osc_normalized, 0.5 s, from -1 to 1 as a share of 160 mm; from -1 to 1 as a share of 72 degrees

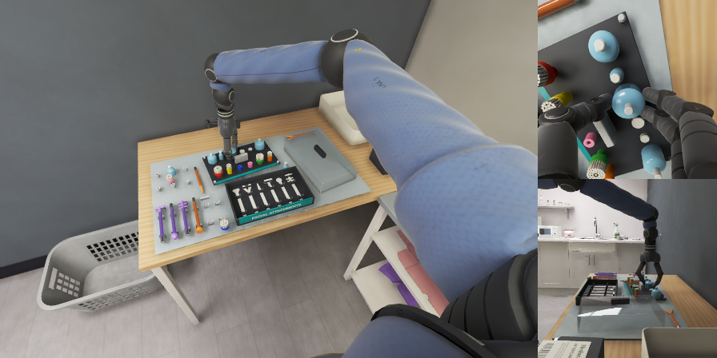R 968 -202 51, 2 1 -100, 92 -38 2, 40, tips 0 -32 176, 15 31 178, -15 30 179. Camera 133 -36 767, 63 -26 -73, -38 -93 0

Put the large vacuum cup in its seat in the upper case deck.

[0.000, 0.001, 0.000, 0.000, 0.000, 0.000, 0.36, 0.000, -0.066, 0.008, 0.000, 0.054, 0.007, 0.000, 0.071, 0.007]
